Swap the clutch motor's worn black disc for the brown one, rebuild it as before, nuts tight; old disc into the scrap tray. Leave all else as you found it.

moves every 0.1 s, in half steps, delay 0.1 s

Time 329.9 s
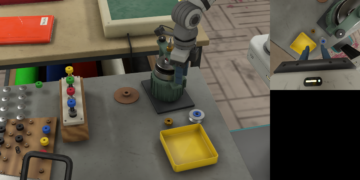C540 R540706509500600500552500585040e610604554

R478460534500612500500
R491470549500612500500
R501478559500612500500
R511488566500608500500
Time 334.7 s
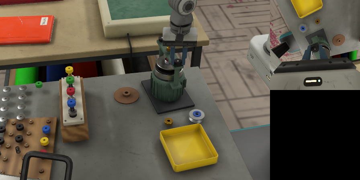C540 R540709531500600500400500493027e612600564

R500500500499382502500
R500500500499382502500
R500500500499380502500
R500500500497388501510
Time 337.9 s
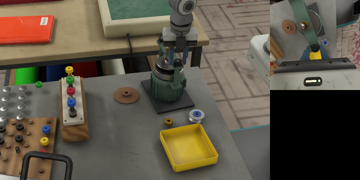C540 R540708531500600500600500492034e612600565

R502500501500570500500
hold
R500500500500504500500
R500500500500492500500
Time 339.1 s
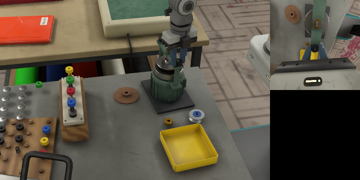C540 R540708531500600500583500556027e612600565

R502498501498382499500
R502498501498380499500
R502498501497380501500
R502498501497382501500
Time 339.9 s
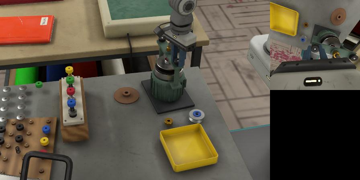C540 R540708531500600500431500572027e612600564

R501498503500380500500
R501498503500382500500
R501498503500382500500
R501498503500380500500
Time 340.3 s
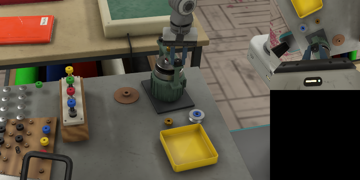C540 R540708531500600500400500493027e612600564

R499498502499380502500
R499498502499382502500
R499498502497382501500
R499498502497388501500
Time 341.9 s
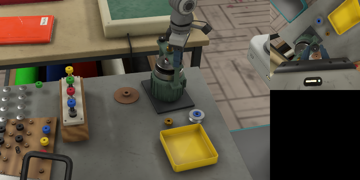C540 R541708531500600500458500409035e612600565

R500500500500620500500
R502500501500620500500
R500500500500618500500
R500498500500618500500
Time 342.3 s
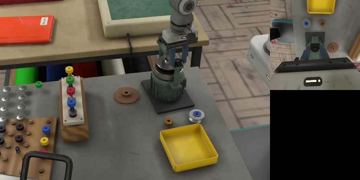C540 R540708531500600500403500474035e612600565

R500498500498618499500
R500500500499620497500
R500500500501620498500
R500500500501618498500
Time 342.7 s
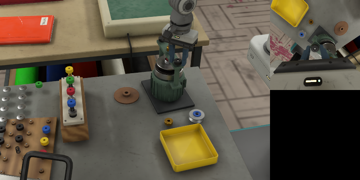C540 R540708531500600500418500557035e612600565

R502500501500618500500
R502500501500620500500
R500500500500620500500
R500500500500618500500
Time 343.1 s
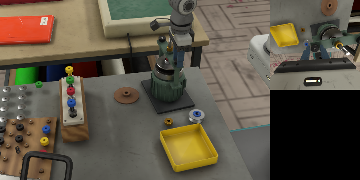C540 R541708531500600500491500600035e612600565

R500500500500618500500
R500498500500618500500
R500498500500618500500
R500500500500620500500
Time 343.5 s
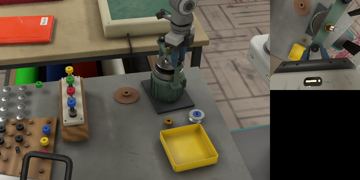C540 R540708531500600500570500571035e613600565

R500500500498620499500
R500500500498618499500
R500500500501618498500
R500500500501620498500
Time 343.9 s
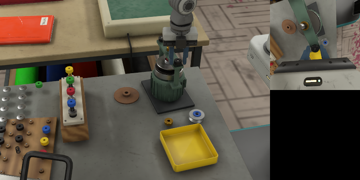C540 R540708532500600500600500492035e612600565

R500500500500594500466
R502498501500546500500
R502498501500512500500
hold
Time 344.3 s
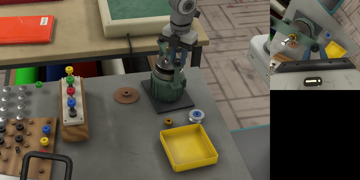C540 R541708532500600500581500442027e612600565

hold
hold
R500500500500474500500
R500500500499428502500
R500500500499394502500
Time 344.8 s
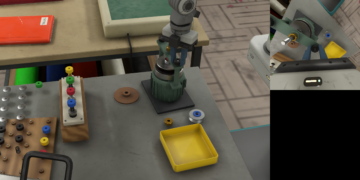C540 R541708532500600500585500448027e612600565

R500500500499382502500
R500500500499380502500
R500500500499380502500
R501500498499382502500
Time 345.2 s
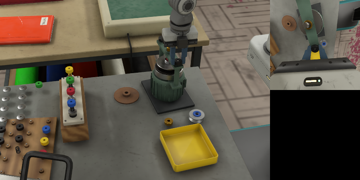C540 R540708532500600500596500526027e612600565

R501500498499382502500
R503500499499380502500
R502500501499380502500
R502500501499382502500
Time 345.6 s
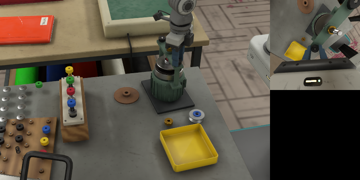C540 R540708531500600500542500591027e612600565

R502500501497382501500
R502500501498380499500
R502500501500380500500
R502500501500382500500
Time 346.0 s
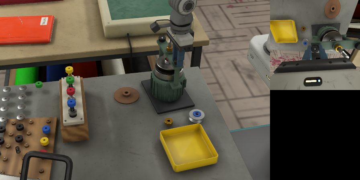C540 R540708531500600500457500590027e612600565

R502500501500382500500
R501500503500380500500
R501500503500380500500
R501500503500382500500
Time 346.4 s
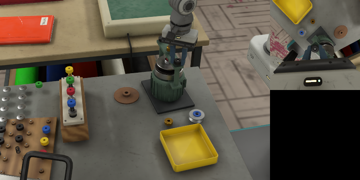C540 R540708531500600500403500525027e612600565

R501500503500382500500
R501500503500380500500
R499500502500380500500
R499500502500382500500
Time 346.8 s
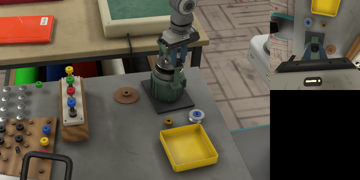C540 R541708531500600500419500442027e613600565

R499500502500382500500
R499500502500406500510
R499500502500452500508
hold
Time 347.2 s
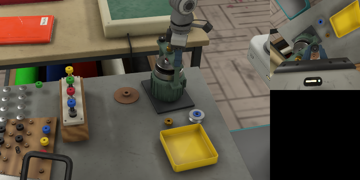C540 R541708531500600500485500401027e613600565

hold
hold
hold
R500500500500526500500
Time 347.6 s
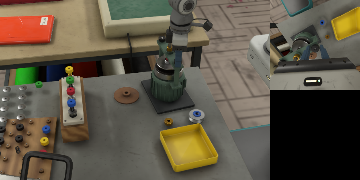C540 R540708532500600500491500400035e612600565

R500500500500572500500
R500498500500606500500
R500498500500618500500
R500500500500620500500
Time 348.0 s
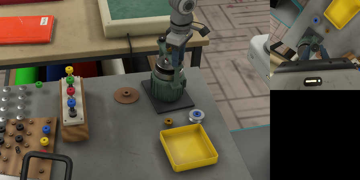C540 R540708532500600500440500420035e613600565

R500500500500620500500
R500500500500618500500
R500500500500618500500
R502500501499620497500
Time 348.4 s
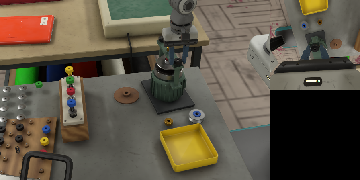C540 R540708532499600500400499495035e613600565

R502500501499620497500
R500498500500618500500
R500498500502618501500
R501500498500618500500
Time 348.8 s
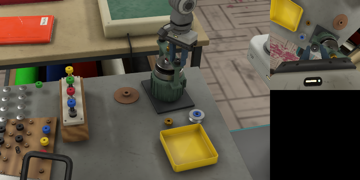C540 R540708532500600500432500573035e613600565

R500500500498620499500
R500500500501620498500
R500500500501618498500
R500500500500618500500
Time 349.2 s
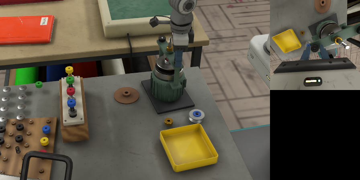C540 R540708532500600500513500599035e613600565

R500500500500620500500
R500498500500620500500
R500500500500618500500
R500500500500618500500
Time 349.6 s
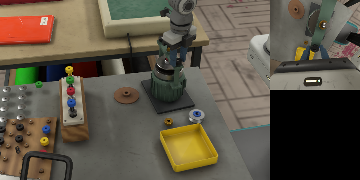C540 R540708531500600500584500554035e612600565

R502500501500620500500
R500500500500620500500
R500498500500618500500
R500498500500592500500
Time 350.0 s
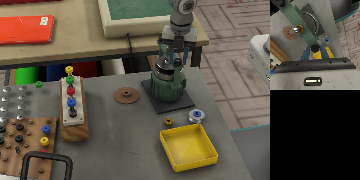C540 R540708531500600500595500470035e612600565

R500500500500546500500
hold
hold
R500500500500500500500
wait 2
R502498501500500500466
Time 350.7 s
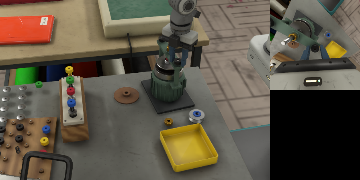C540 R540708531500600500581500442035e612600565

hold
hold
hold
hold
R500500500
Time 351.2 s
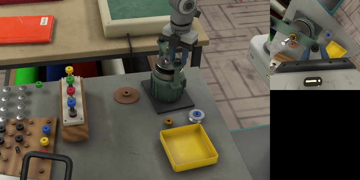C540 R541708532500600500581500442035e613600565

hold
hold
R500500500500474500500
R500500500500428500500
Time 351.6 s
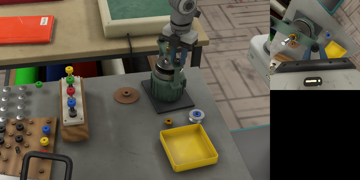C540 R541708532500600500581500442027e613600565

R500500500500394500500
R500500500500382500500
R500500500500380500500
R500500500500380500500
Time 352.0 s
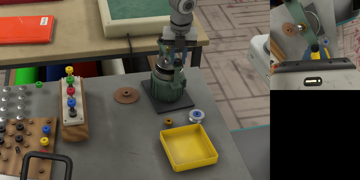C540 R540708532500600500600500505027e612600565

R500500500499382502500
R500500500499382502500
R502500501500382500500
R502500501500380500500
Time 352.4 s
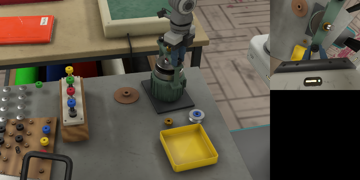C540 R540708532500600500561500580027e612600565

R502500501500380500500
R502500501498380499500
R502500501498382499500
R502500501497382501500
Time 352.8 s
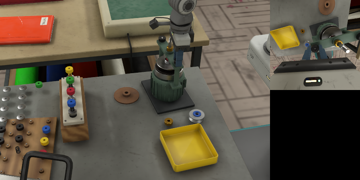C540 R540708531500600500478500597027e612600565

R502500501498380499500
R502500501500380500500
R501500503500382500500
R501500503500382500500
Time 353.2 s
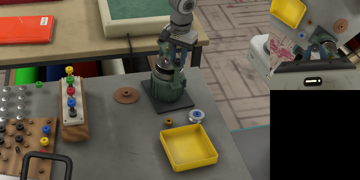C540 R540708531500600500411500545027e613600565

R501500503500380500500
R501500503500380500500
R501500503500382500500
R499500502500382500500
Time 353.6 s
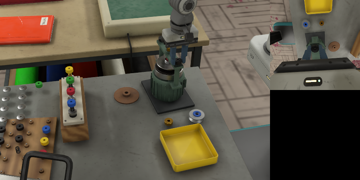C540 R540708531500600500408500461027e613600565

R499500502500380500500
R499500502500380500500
R499500502500408500510
R499500502500454500507
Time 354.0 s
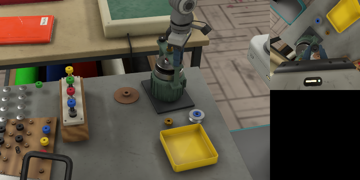C540 R541708531500600500471500404027e613600565

hold
hold
R500500500500526500500
R500500500500572500500
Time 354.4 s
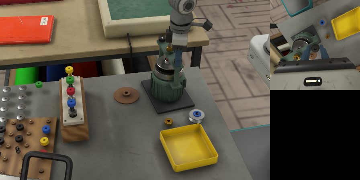C540 R540708532500600500491500400034e613600565

R500500500500606500500
R500498500500618500500
R500498500500620500500
R500500500500618500500
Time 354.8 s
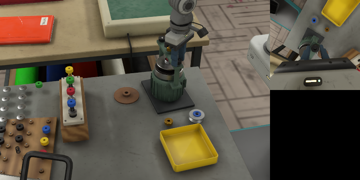C540 R540708532500600500431500428034e613600565

R500500500500618500500
R501500498500620500500
R503500499500620500500
R502500501501618498500
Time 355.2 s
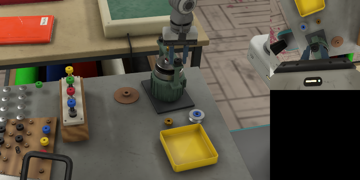C540 R540708531500600500400500506034e613600565

R500500500501618498500
R500500500500618500500
R500500500500618500500
R500498500500620500500
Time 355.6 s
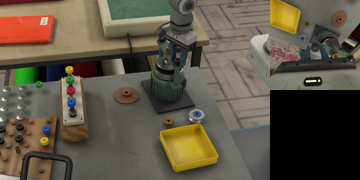C540 R540708531500600500440500580034e613600565

R500500500500620500500
R500500500500618500500
R500498500498618499500
R500498500498620499500
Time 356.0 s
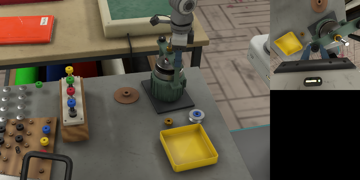C540 R541708531500600500523500597034e613600565

R500500500500620500500
R500500500500618500500
R500500500500618500500
R502500501501620498500
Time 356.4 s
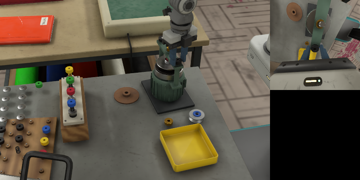C540 R540708531500600500589500545034e613600565

R502500501501620498500
R500500500500618500500
R500500500500592500466
R500498500500546500500
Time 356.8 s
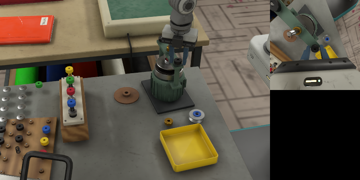C540 R540708531500600500592500460034e613600565

hold
hold
R500500500500500500500
hold
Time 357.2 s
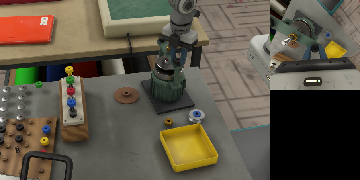C540 R540708531500600500582500442027e613600565

R500500500500474500500
R500500500500428500500
R500500500499394502500
R500500500499382502500
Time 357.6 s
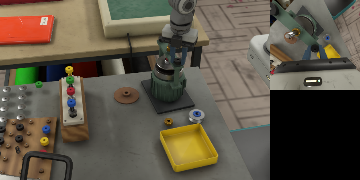C540 R540708531500600500596500473027e612600565

R500500500500380500500
R500500500499382502500
R500500500499382502500
R500500500499380502500
